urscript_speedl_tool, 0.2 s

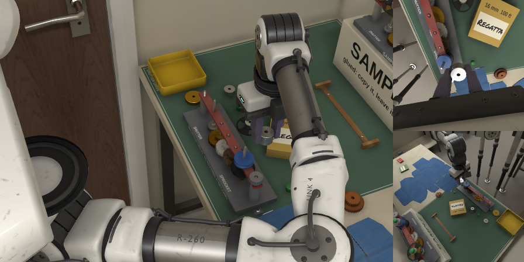R 136 773 708, 0 100 -1, 93 0 37, 28. Base. Camera 908, 1 74 68, 100 -1 0

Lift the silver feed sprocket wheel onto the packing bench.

speedl(in_tool([-0.016, 0.136, 0.154, 0.00, 0.00, 0.00]), a=5)
rq_move(211)
set_base([0.000, 0.000, 0.00])
